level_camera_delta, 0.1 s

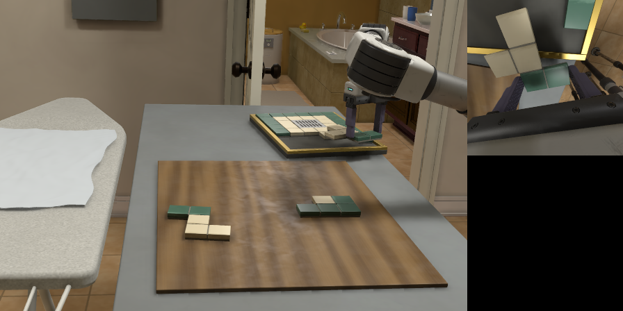R 335 421 1484, 1 100 -1, 86 0 51, 78. Base. Camera 495, 1 32 95, 100 -4 0

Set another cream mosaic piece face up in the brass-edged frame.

R506507537501519500488 B500500500
